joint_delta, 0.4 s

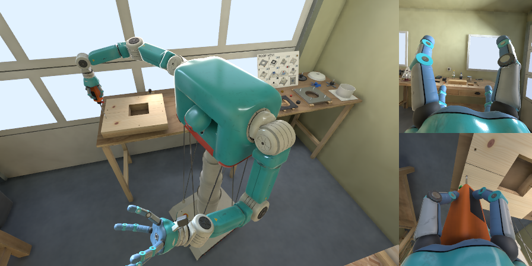R joints 41 89 -51 65 -81 79 34, 400 -679 241, 2 0 -100, -66 75 -1, 35, tips 0 -24 122, 25 0 122, 0 25 122, -23 0 122. L joints 5 11 3 117 -81 10 -122, 515 279 419, 83 -24 51, -55 -52 65, 126, tips 0 73 123, 73 0 123, 0 -73 123, -73 0 123. Torso joints 616. Base. Camera 467 480 910, -43 -57 -70, -82 57 3

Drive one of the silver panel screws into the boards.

R495494498499498491501485t501530481i457499465m504459467r539499471 L500499501500501501499500
